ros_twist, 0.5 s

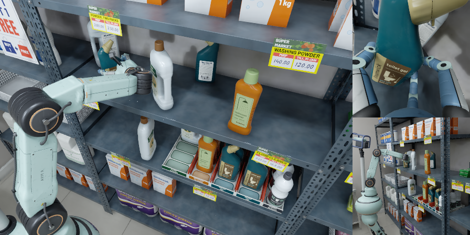R 567 51 490, 55 79 -27, 82 -57 0, 72, tips 0 -80 144, 18 18 147, -17 19 147. Base. Camera -179 -553 1071, 66 30 -69, 41 -91 0

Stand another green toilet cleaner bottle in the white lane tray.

twist: {linear: {x: -0.002, y: 0.000, z: 0.039}, angular: {x: 0.00, y: 0.00, z: 0.00}}
gripper: {position: 0.058}
thumb: {thumb_x: 0.000, thumb_y: 0.000, thumb_z: 0.000}
index: {index_x: 0.000, index_y: 0.000, index_z: 0.000}
middle: {middle_x: 0.000, middle_y: 0.000, middle_z: 0.000}
cmd_vel: {linear: {x: 0.000, y: 0.000}, angular: {z: 0.000}}
